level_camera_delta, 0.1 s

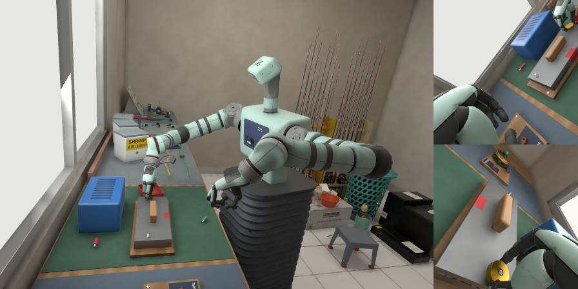R -206 514 920, 0 100 0, -11 0 -99, 12, tips 12 22 104, 15 56 105, 6 37 53. L 57 352 599, 0 100 0, 100 0 4, 5, tips 14 -26 90, 15 -52 92, 5 -37 62. Base. Camera 569, 3 29 96, 99 -12 0

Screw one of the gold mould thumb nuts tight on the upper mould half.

R500500500500504501488t506530488i502470486m500500500 L500500500t500500500i500500500m500500499 B500500500
